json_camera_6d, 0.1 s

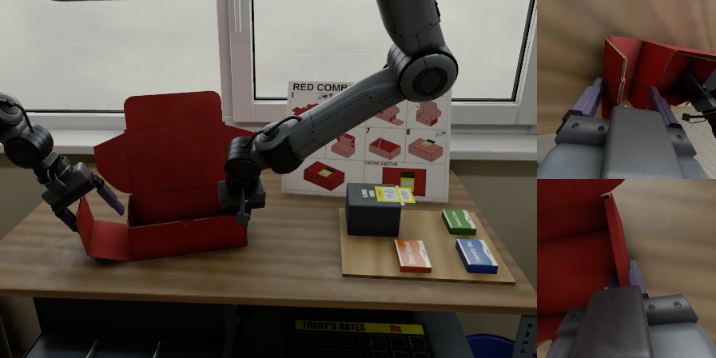R -66 95 1112, -9 64 77, 97 -11 21, 13. L -353 87 1044, 51 73 46, 83 -56 -3, 81. Base. Camera 561, -1 -91 -41
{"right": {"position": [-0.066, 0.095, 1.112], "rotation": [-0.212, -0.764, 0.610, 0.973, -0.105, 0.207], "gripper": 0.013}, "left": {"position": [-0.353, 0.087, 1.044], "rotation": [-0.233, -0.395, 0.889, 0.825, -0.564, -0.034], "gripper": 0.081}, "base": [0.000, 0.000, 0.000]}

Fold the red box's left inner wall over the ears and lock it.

{"right": {"position": [-0.065, 0.103, 1.114], "rotation": [-0.206, -0.785, 0.584, 0.973, -0.102, 0.207], "gripper": 0.000}, "left": {"position": [-0.335, 0.066, 1.037], "rotation": [-0.229, -0.394, 0.890, 0.784, -0.616, -0.071], "gripper": 0.079}, "base": [0.000, 0.000, 0.000]}
